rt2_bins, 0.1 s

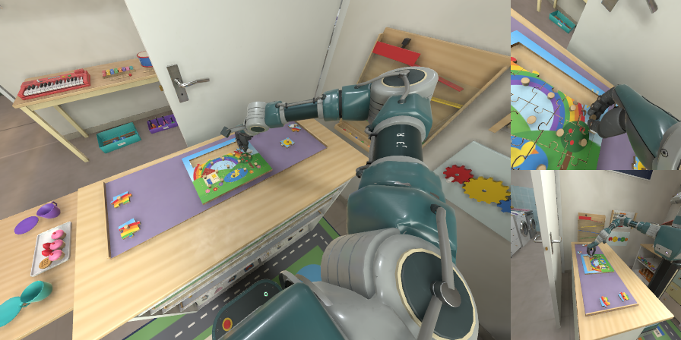R 581 -273 44, -3 -1 -100, 100 -6 -3, 4, tips 15 35 125, 24 54 125, 7 54 126, -10 41 61, -22 40 56. Base. Camera 118 -44 540, 53 -33 -78, -53 -85 0

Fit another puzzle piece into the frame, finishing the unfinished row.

0 128 128 127 128 128 128 255 129 129 127 128 128 128 128 128 128 128 128 128 129 128 127 128 128 128
